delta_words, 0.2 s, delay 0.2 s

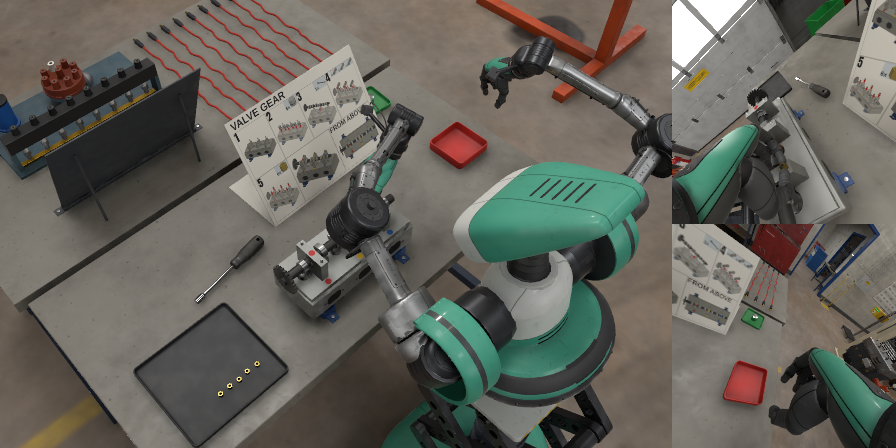R 363 1153 1266, 1 100 0, -43 1 90, 22, tips 15 21 124, 16 72 125, 6 44 74, -10 40 66, -21 39 60. L 47 1250 1028, 0 100 0, 73 0 69, 2, tips 17 -34 106, 18 -57 109, 6 -45 63, -10 -43 56, -22 -42 51. Base. Camera 1404, -1 80 61, 100 2 0

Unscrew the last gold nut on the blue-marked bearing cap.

R right 1 near 1t500500500i500500500m500500500r500500500l500500500 L left 1 down 1 cw 34 open 6t501504500i499496499m500501500r500500500l501500501 B500500500
